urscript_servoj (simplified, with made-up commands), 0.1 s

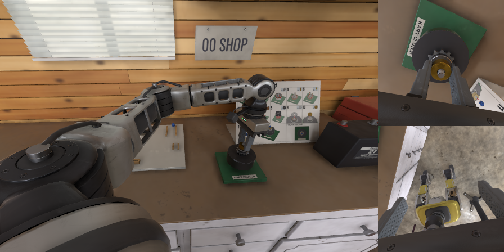R joints 136 28 -85 90 -46 114 -107, 326 -103 433, 0 0 -100, 0 -100 0, 110. L joints 83 44 -77 86 84 -98 -165, 505 244 123, 0 0 -100, 44 90 0, 28. Torso joints 464. Base. Head 50 33. Camera 98 69 458, 54 64 -54, 77 -64 0
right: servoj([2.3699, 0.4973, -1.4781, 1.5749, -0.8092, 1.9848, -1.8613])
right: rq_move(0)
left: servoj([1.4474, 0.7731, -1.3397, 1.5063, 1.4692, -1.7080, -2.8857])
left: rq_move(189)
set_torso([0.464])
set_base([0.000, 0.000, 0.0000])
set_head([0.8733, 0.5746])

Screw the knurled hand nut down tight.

left: servoj([1.4481, 0.7725, -1.3389, 1.5072, 1.4704, -1.7096, -2.8835])
left: rq_move(166)
set_base([0.000, 0.000, 0.0003])
